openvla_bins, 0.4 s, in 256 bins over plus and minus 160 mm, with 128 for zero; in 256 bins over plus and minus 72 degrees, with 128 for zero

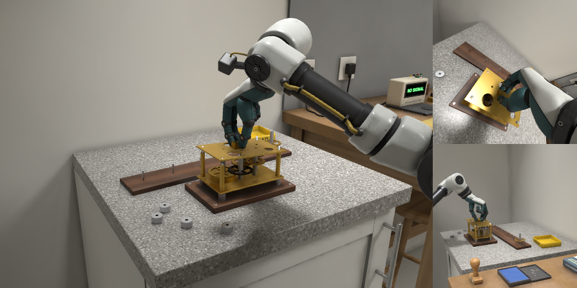R 47 -6 775, 0 95 32, -51 -28 81, 9, tips 15 38 123, 23 62 125, 6 62 125, -10 42 56, -22 41 52. Base. Camera 1227, 0 -95 -32

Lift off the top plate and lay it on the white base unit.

128 112 122 128 128 128 0 128 128 128 128 128 128 128 128 128 127 129 128 128 129 127 128 128 128
